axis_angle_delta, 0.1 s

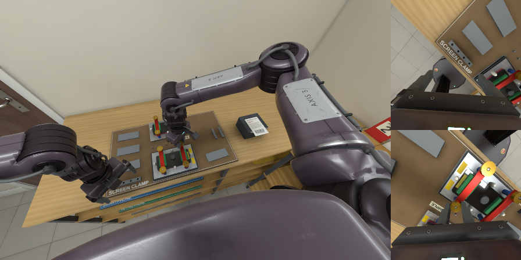R 451 -38 80, 1 0 -100, -67 74 0, 25. L 317 211 118, 0 0 -100, 68 -74 0, 110. Base. Camera 128 -18 623, 57 -16 -81, -27 -96 0

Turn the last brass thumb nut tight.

right position: -0.2 0.0 0.0; rotation: 0.00 0.03 -1.00 11.9; gripper: 0.0
left position: 0.0 0.0 0.0
base: 0.0 0.0 0.0
